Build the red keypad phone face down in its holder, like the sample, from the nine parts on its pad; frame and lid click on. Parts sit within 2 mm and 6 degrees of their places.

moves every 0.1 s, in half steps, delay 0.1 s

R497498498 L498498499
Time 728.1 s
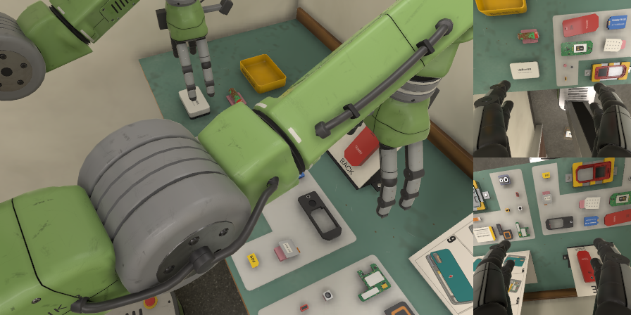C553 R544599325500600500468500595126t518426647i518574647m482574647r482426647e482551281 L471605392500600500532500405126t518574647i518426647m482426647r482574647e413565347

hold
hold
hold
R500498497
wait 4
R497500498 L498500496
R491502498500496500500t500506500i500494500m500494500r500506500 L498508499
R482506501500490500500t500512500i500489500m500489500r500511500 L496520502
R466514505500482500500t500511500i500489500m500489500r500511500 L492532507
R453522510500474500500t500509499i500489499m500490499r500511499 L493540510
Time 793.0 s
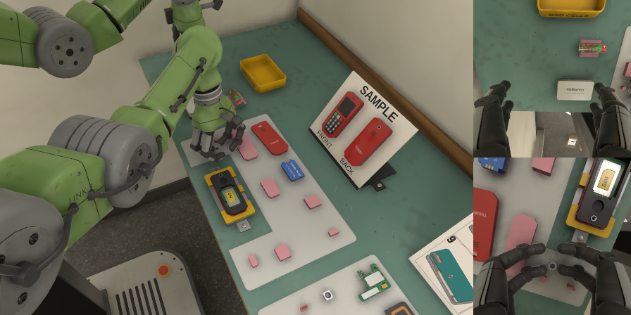C553 R486650373514598485429500430016t518484631i518515630m482516630r482484630e457575309 L465625433500600500541500409126t518574647i518426647m482426647r482574647e417578374

R500502497501500499500
hold
hold
hold
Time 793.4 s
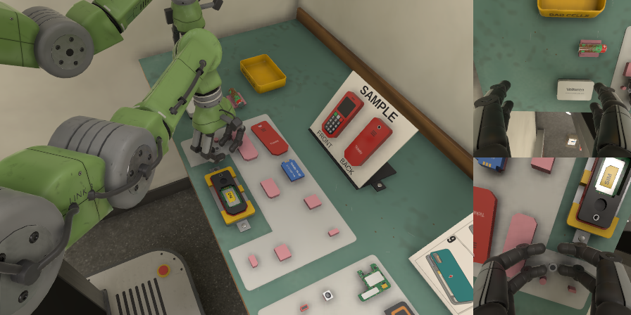C553 R486651373515598485429500430016t518484631i518515630m482516630r482484630e457576309 L465625433500600500541500409126t518574647i518426647m482426647r482574647e417578374

hold
Rt500506499i500495500m500495500r500505500
hold
Rt500505500
Rt500503500i500495500m500495500r500505500
Rt500503500i500495500m500500499r500500499
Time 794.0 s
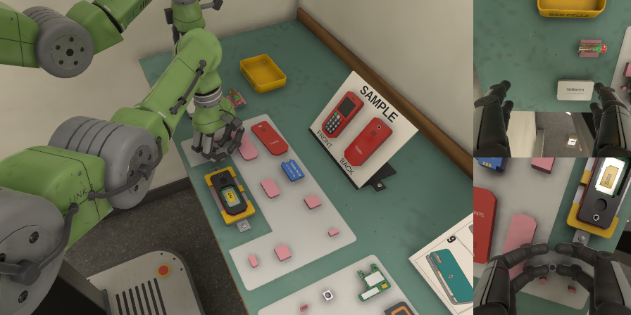C553 R486651373515598485429500430005t518490630i518511630m482513631r482488631e457576309 L465625433500600500541500409126t518574647i518426647m482426647r482574647e417578374

Rt500503500i500495500m500500499r500500499
Rt500504500i500496500m500500499r500500499
Rt500504500i500497500
Rt500500499i500498499m500498499r500502499
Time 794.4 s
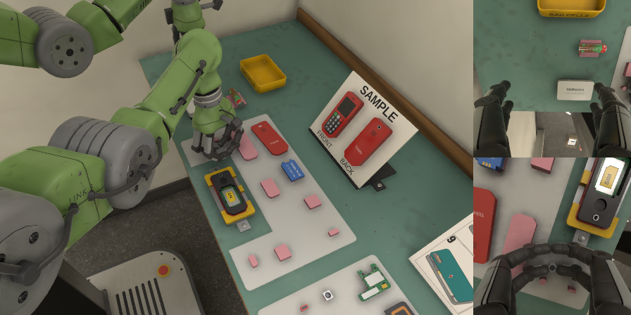C553 R486651373515598485429500430000t518493631i518506631m482513630r482487631e457576309 L465625433500600500541500409126t518574647i518426647m482426647r482574647e417578374

Rt500500498i500497497m500497498r500503498
R499496499t500501498i500496497m500496498r500505498
R499492499i500496498
R500484492500502500500
R500474482500506500500
R504468460500514500500
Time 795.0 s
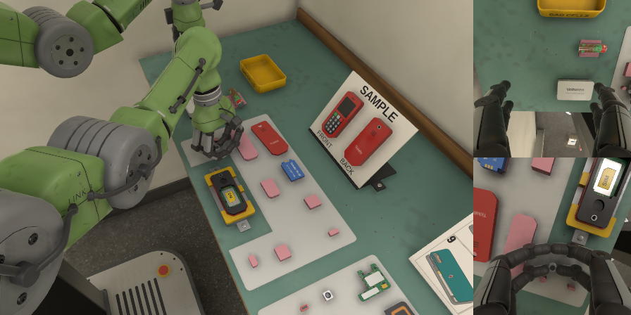C553 R486648372515598485428500430000t518493630i518505630m482513630r482488631e456575307 L465625433500600500541500409126t518574647i518426647m482426647r482574647e417578374

R508468434500524500500
R510476415500530500500
R511488407500532500500
R508498413497530500500
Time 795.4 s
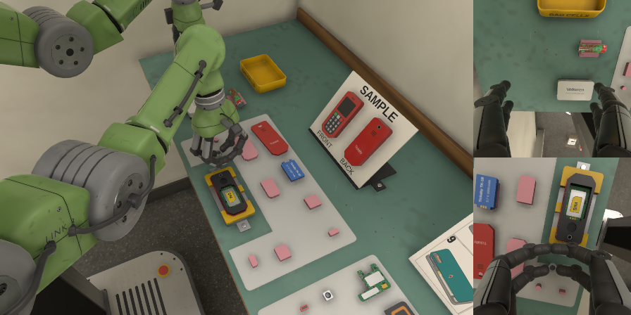C553 R487643359512598484417501444000t518493630i518505630m482513630r482488631e455577294 L465625433500600500541500409126t518574647i518426647m482426647r482574647e417578374

R506506430497526500500
R505508453497518500500t500501499
R503508473499510501500i500498498
R501506487
